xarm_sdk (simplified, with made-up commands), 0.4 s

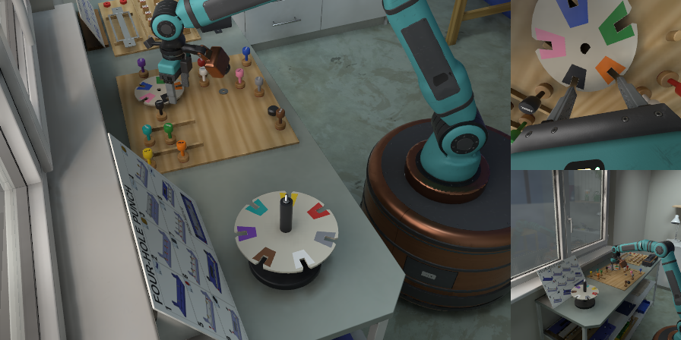R 835 -304 34, 0 0 -100, -63 -77 0, 76. Camera 1050 970 956, -23 -68 -70, -94 35 -2
arm.set_servo_cartesian([834.8, -303.9, 33.9, -179.9, 0.1, -39.3])
arm.set_gripper_position(585)

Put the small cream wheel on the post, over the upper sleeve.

arm.set_servo_cartesian([835.0, -304.0, 25.7, -179.9, 0.1, -39.3])
